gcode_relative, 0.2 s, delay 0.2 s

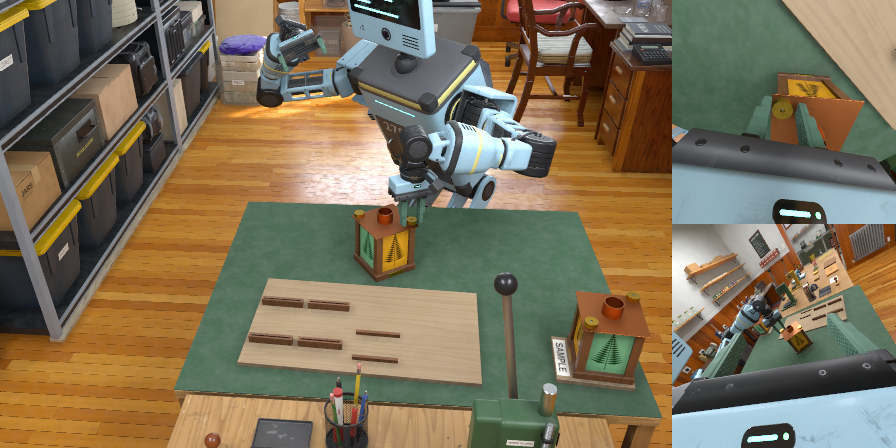R 405 -139 415, 48 87 -7, 81 -47 -35, 110. L 500 387 153, 1 0 -100, 93 -37 0, 33. Base. Camera 1524 1306 1028, -54 -64 -54, -75 66 -2

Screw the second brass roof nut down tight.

T2 G91 G1 X0.0 Y0.0 Z0.0 A-0.2 B-0.2 C23.4 S33.3
